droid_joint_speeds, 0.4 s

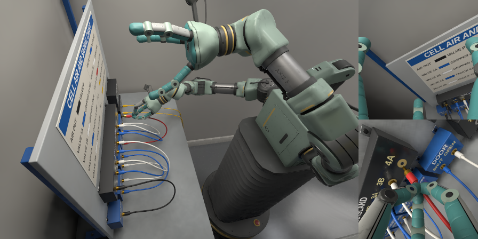R joints 66 37 -46 99 61 -95 -109, 707 -249 1069, 82 0 -57, -57 0 -82, 0, tips 0 -2 146, 4 7 147, -7 3 147. L joints 139 10 -95 66 -138 81 -51, 655 40 1536, 98 0 -17, 0 -100 0, 142, tips 0 82 147, 71 -41 147, -71 -41 147. Torso joints 359. Base. Camera 675 392 1732, -20 -64 -74, -97 21 8

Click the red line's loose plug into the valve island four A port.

[0.18, -0.09, -0.03, -0.34, 0.32, -0.10, -0.19, 0.56, 0.000, 0.000, 0.000, 0.000, 0.000, 0.000, 0.000, 0.000, 0.000, 0.00, 0.00, 0.00, 0.00, 0.00, 0.00, 0.00, 0.00, 0.000, 0.000, 0.000, 0.000, 0.000, 0.000, 0.000, 0.000, 0.000, 0.000, 0.000, 0.000, 0.000]
